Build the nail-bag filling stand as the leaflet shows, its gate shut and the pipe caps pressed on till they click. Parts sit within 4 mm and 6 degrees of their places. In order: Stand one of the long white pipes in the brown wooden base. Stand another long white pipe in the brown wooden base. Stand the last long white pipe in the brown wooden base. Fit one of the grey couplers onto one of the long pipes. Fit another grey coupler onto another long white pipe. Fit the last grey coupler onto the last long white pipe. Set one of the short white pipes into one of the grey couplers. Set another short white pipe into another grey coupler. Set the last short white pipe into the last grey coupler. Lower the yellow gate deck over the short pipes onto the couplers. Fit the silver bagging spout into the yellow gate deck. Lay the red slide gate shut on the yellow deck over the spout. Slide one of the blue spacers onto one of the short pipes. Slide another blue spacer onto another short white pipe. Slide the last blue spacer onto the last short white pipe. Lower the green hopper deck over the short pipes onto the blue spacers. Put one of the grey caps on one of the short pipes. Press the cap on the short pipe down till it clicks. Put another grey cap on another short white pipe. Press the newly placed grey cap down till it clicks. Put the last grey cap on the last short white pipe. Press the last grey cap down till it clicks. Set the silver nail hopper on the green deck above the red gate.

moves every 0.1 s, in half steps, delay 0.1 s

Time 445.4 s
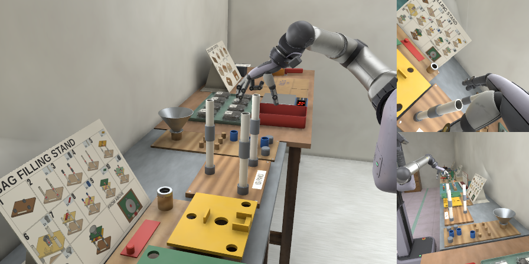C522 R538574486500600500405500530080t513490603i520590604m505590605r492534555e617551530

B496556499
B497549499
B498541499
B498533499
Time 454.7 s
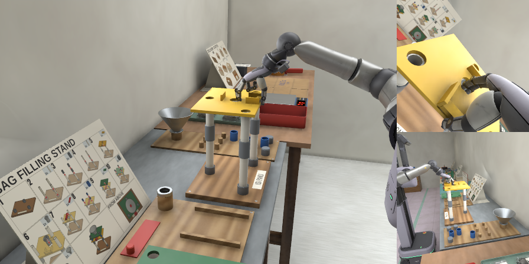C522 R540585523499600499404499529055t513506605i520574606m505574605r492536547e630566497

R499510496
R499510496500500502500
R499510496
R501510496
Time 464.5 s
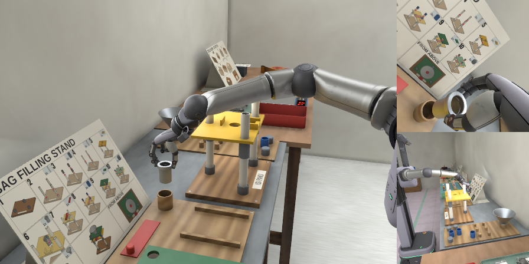C522 R474617484500600500407500536038t513513604i520563605m505564605r492534549e569559483

R539390524500454500500r500501499e550480530
R549396534500454500500
R558406542500454500500
R567414549500454500500
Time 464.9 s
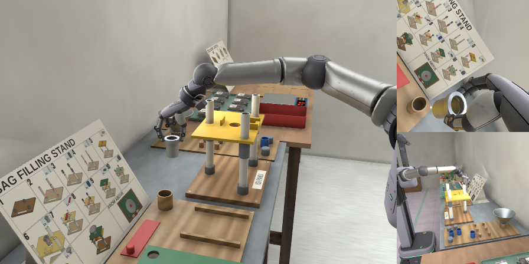C522 R481599489500600500401500511038t513513604i520563605m505564605r492535548e578555488

R575426554500452498500r500501499
R580434559502452498500
R583444564502452500500
R585450564500454500500
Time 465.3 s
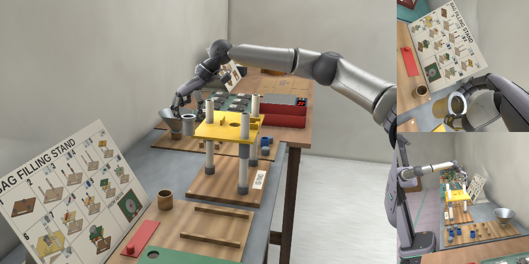C522 R493586499500600500401500483038t513513604i520563605m505564605r492536547e587553492

R587456566500454500500
R589462567500454500500
R590468569500454500500e515506506
R592476569500454498500
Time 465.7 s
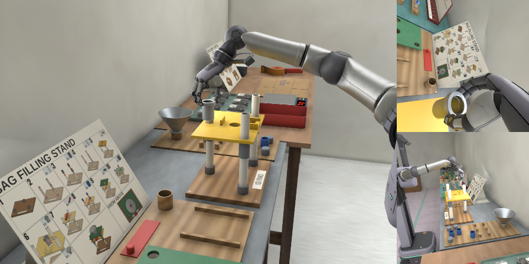C522 R508579510500600500409500458038t513513604i520563605m505564605r492536547e593554495

R592486569500454498500
R587506564502458498500
R576530556502468500500
R558550542502480500500
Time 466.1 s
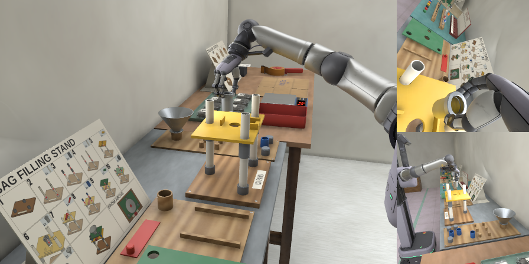C522 R523578522500600500423500436038t513513604i520563605m505564605r492536547e594554495

R535558524
R515546508
R504528501500500498500
hold
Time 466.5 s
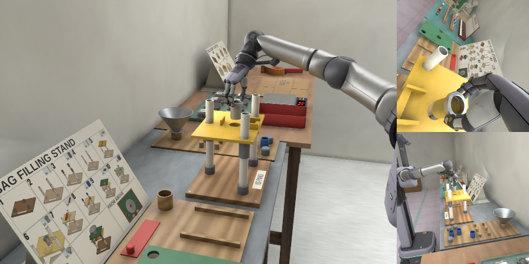C522 R528587527499600500427500432038t513513604i520563605m505564605r492536547e597557497

hold
hold
hold
hold
R501496496
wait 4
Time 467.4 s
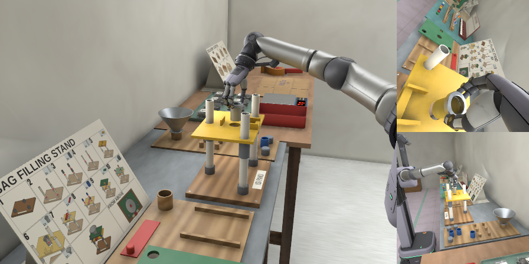C522 R528588527500600500427500432038t513513604i520563605m505564605r492536547e597558497

R501502496504500503500
R499506494507500507500
R499510494507500507500
R499510494
R501512496
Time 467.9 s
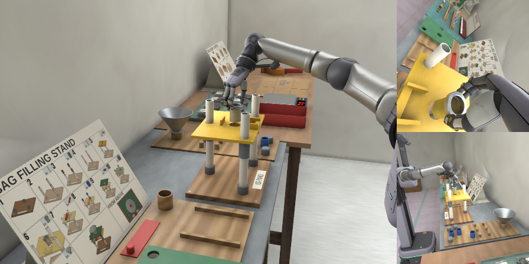C522 R528589526497600503427500432038t513513604i520563605m505564605r492536547e600559497

R500512498
R500512498
R500512498
R501512496
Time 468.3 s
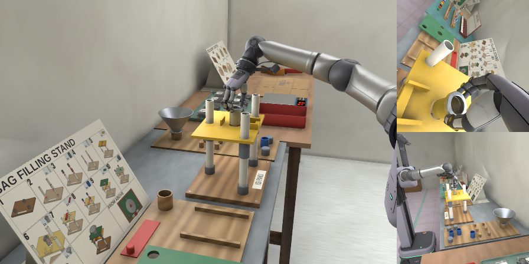C522 R528591526497600504427500432038t513513604i520563605m505564605r492536547e601559498

R500512498
R500512498
R500512498
R500512498
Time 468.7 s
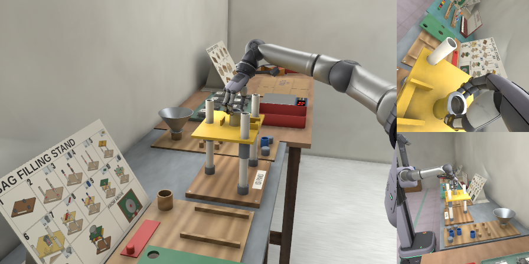C522 R528593526497600503427500432038t513513604i520563605m505564605r492536547e602560498

R500512498
R502512498
R503512496
R501512496
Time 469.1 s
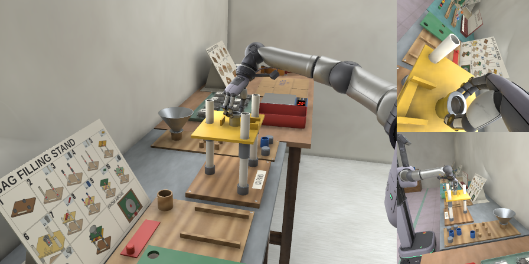C522 R528596527497600504427500432038t513513604i520563605m505564605r492536547e602561498

R501512496
R498512498
R500512498
R500510498
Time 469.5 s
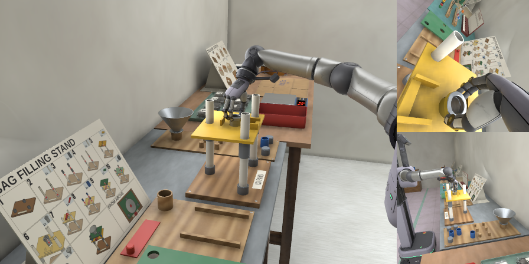C522 R528598526497600504427500432038t513513604i520563605m505564605r492536547e602562498

R501510496
R501512496
R500512498
R500512498
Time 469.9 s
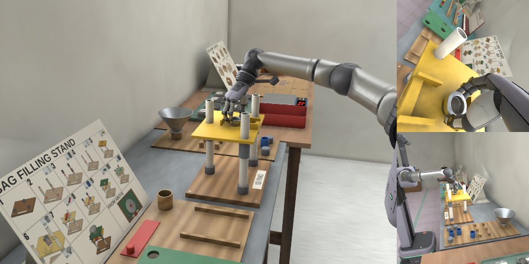C522 R528600526497600503427500432038t513513604i520563605m505564605r492536547e603562498

R500512498
hold
R502504498
hold
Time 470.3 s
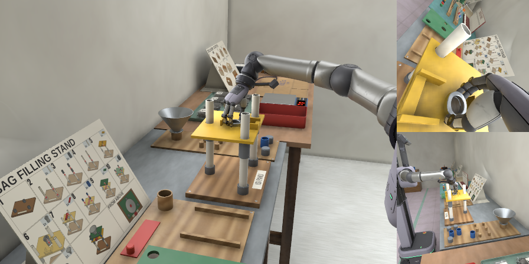C522 R528603526497600503427500432038t513513604i520563605m505564605r492536547e603563498

hold
hold
R500500498t501512498i499495499m500494499
R500494498t500502500i500499500m500499500
R500476498t500499500i500501500m500501500
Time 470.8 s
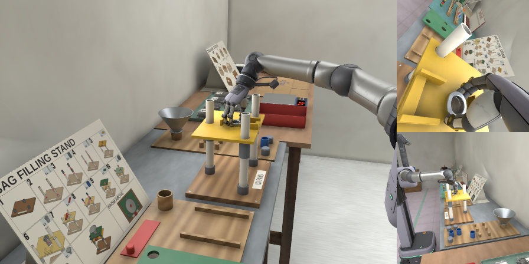C522 R528603526497600503427500432039t513512604i520563605m505564605r492536547e603563498

R499454496t500498500i500503500m500502500
R493426491500510500500m500502500e498484498
R484410483500522500500t500499500e505480497
R468410469498534500500t500501500i500501500m500501500r500499504e507480497
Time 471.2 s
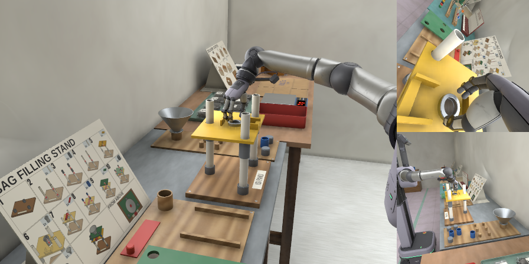C522 R528597526497600504426500433043t513510604i520566605m505566605r492536547e602561498

R454420456498542500500t500501500i500501500m500501500e502478498
R440438444498546500500r500499505
R431452439498546500500r500499505
R425464434498546500500
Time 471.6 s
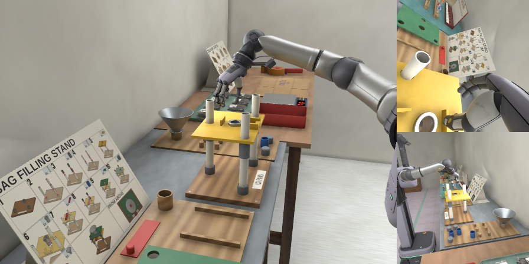C522 R521584521498600503413500451044t513511604i520567605m505567605r492535551e603558498

R426470432496548499500
R424474431496548499500r500500501
R424478431496548501500
R424480431498546502500r500500501
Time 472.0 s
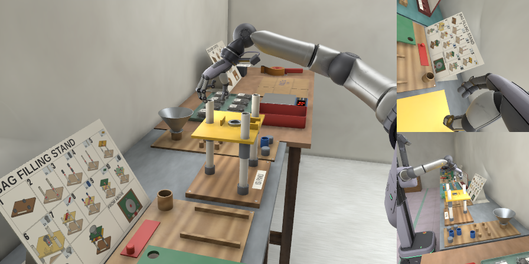C522 R509578510500600502403500476044t513511604i520567605m505567605r492534555e599554496

R427482434498544502500e448480482
R438484442498532500500
R449488452
R468492471
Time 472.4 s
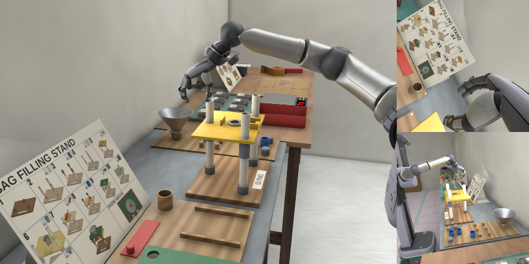C522 R496575499500600501400500501044t513511604i520567605m505567605r492534556e591550493

hold
hold
hold
hold
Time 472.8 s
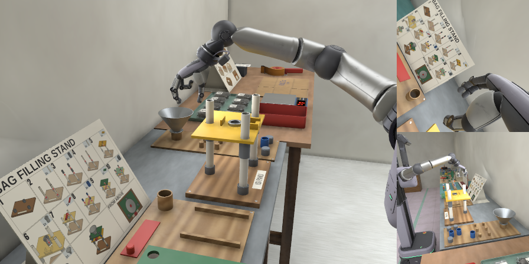C522 R492575496500600500400500503044t513511604i520567605m505567605r492534556e587549491

R501498496
B502504500
B507515500
B513529500
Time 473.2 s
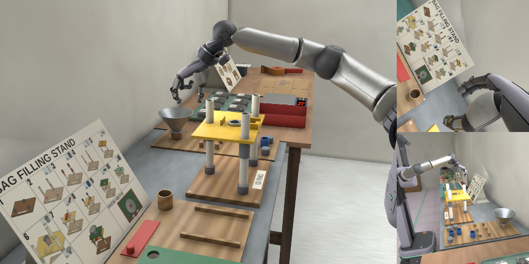C522 R492575495500600500400500503044t513511604i520567605m505567605r492534556e587549491

B517537500
B516535500
B510522500
hold
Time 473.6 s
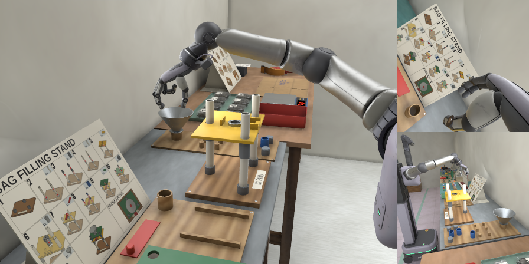C522 R480575482501600501400501503044t513511604i520567605m505567605r492534556e577549481

hold
hold
hold
hold
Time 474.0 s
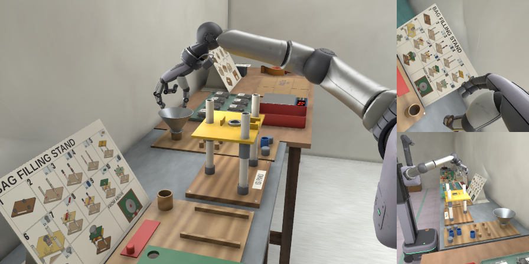C522 R482575484500600500400500503044t513511604i520567605m505567605r492534556e576549479

hold
hold
hold
R494508485
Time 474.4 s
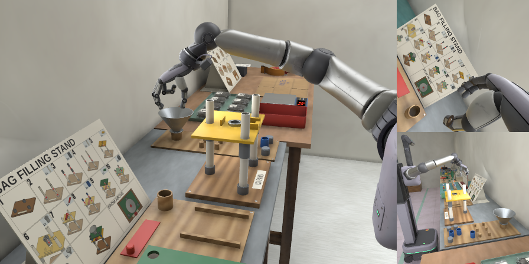C522 R481575483500600500400500503044t513511604i520567605m505567605r492534556e576549479

R485522467500504500500
R474540443500512500500
R467554428500520500500
R461566415500526500500
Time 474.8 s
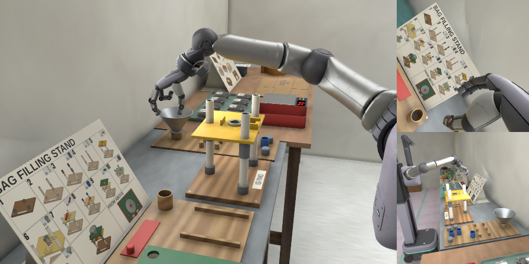C522 R478579478500600500400500507044t513511604i520567605m505567605r492534556e575549479

R458572408500530500500e457504479
R456576406500532500500e447508474
R456578406500532502500
R458580406500532502500
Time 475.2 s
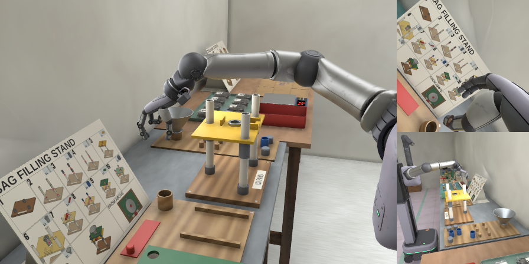C522 R471591463501600500403501524044t513511604i520567605m505567605r492534556e568549476

R458582408500532502500
R459584411500532500500
R461586415500534500500e426530440
R464592421500534502500
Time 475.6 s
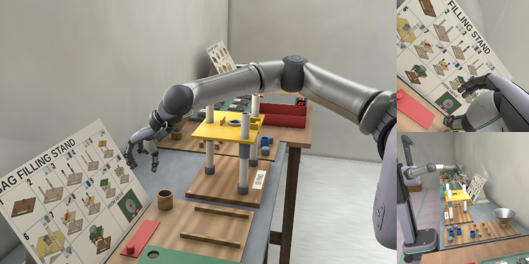C522 R464605448501600500409501542044t513511604i520567605m505567605r492534556e557551468

R467598426500534502500
R470604435500532502500
R474610445500530500500
R482612459500526500500e457566439
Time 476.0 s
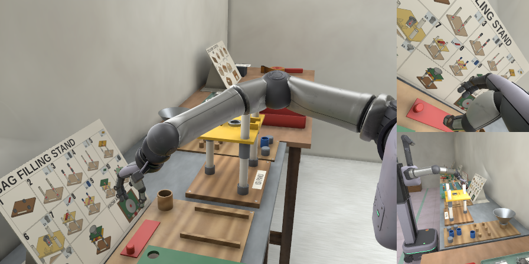C522 R458622436500600500419500559044t513511604i520567605m505567605r492534556e545558457

R490608472500518500500e467566450
R496590485502510502500e481558467
R499566494502504502500
R500538498
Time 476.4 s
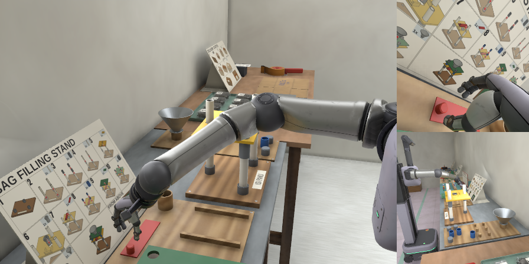C522 R456640432500600500425500567044t513511604i520567605m505567605r492534556e538568447

hold
hold
hold
hold
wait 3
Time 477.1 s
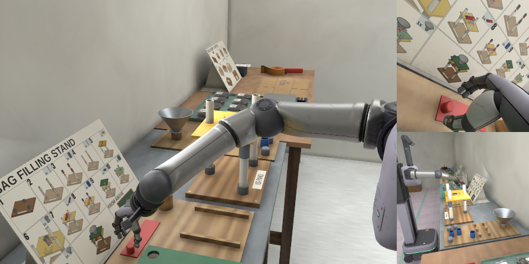C522 R456644432500600500426500567044t513511604i520567605m505567605r492534556e538571446

hold
R502512500500502500500t500505500i500495500m500495500
R504526501
R504538501t500505500i500495500m500495500
R502536498t500504500i500495500m500495500
R500526498t500504500m500495500
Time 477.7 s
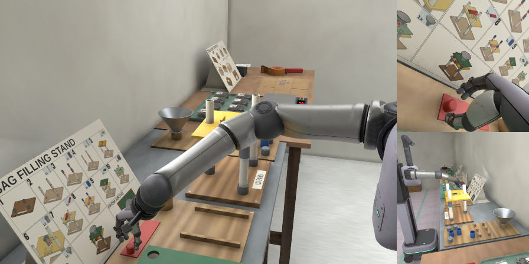C522 R456647433500600500426500568035t513515604i520563605m505563605r492534556e538573445

R500512498500500500500t500504500i500496500m500495500
Rt500504500i500496500m500495500
Rt500504500i500496500m500494500
Rt500504500i500496500m500494500
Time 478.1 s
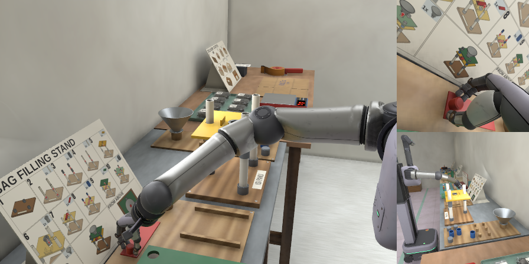C522 R456651432500600500426500567025t513520605i520558605m505557605r492534556e537575444

Rt500505500i500496500m500494500
Ri500496500m500494500
Rt499500500i500496500m500499499
Ri500495500m500500499
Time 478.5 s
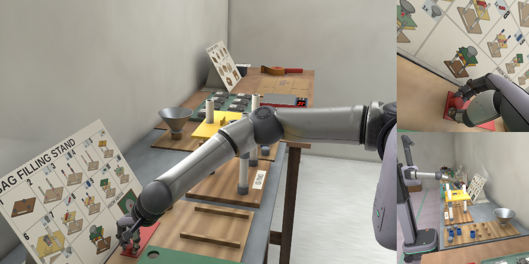C522 R456651432500600500426500567016t513523605i520553605m505551606r492534556e537575444

Rt500503499i499500500m500497499
Rt501511497i499499499m500494498r500500499
R502494498t502516496i499496498m500492497r500500497
R502480498t501514496i499495498
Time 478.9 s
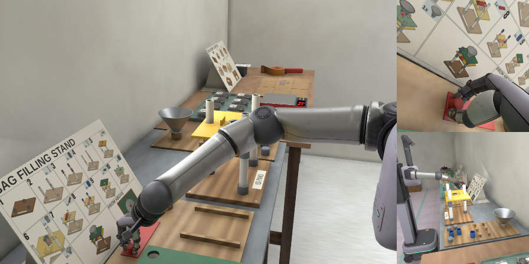C522 R456651432500600500426500567015t513523605i520551605m505550606r492534555e537575444

R502460500
R506432503500496500500r500500498
R511408508500490502500i499494498r500500498e521448546
R524388516500478502500t501513496m499492496r500500498
